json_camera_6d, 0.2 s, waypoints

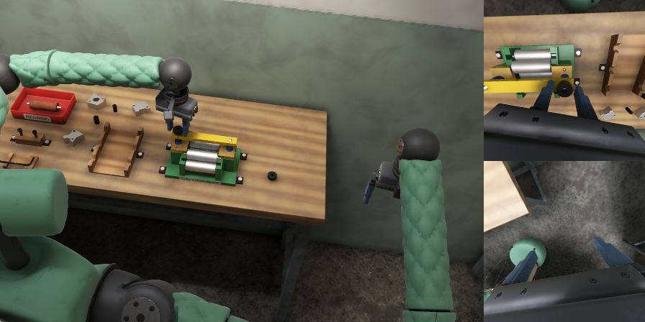R 370 106 1247, -6 65 76, 97 23 -12, 110. L -190 -96 1495, -6 65 76, -93 -32 20, 40. Base. Camera 1228, 6 -65 -76
{"right": {"position": [0.370, 0.106, 1.247], "rotation": [0.250, -0.724, 0.643, 0.966, 0.227, -0.120], "gripper": 0.110}, "left": {"position": [-0.190, -0.096, 1.495], "rotation": [-0.371, 0.689, -0.623, -0.927, -0.317, 0.202], "gripper": 0.040}, "base": [0.000, 0.000, 0.000]}

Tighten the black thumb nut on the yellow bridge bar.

{"right": {"position": [0.370, 0.107, 1.247], "rotation": [0.250, -0.723, 0.644, 0.966, 0.228, -0.120], "gripper": 0.110}, "left": {"position": [-0.189, -0.096, 1.495], "rotation": [0.090, 0.757, -0.647, -0.994, 0.030, -0.103], "gripper": 0.040}, "base": [0.000, 0.000, 0.000]}
